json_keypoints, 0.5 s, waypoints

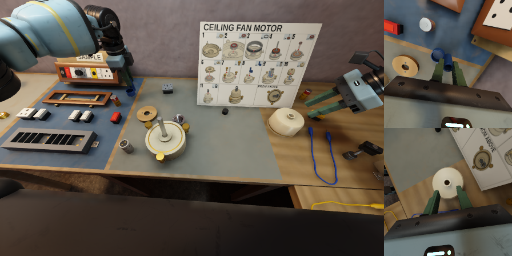R 521 -371 933, 12 49 -86, 97 -24 0, 40. L 671 308 899, 0 1 -100, 99 11 1, 21. Base. Camera 203 5 1244, 57 4 -82, 6 -100 0
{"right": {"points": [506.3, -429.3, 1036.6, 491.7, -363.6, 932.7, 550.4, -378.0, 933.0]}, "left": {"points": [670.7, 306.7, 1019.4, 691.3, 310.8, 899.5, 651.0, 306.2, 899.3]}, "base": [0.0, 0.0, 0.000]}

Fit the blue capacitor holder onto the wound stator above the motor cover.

{"right": {"points": [506.8, -428.5, 1036.5, 492.0, -363.1, 932.5, 550.8, -377.4, 932.8]}, "left": {"points": [625.0, 271.5, 1089.2, 634.7, 277.1, 969.3, 615.7, 269.8, 969.1]}, "base": [0.1, 0.2, 0.000]}
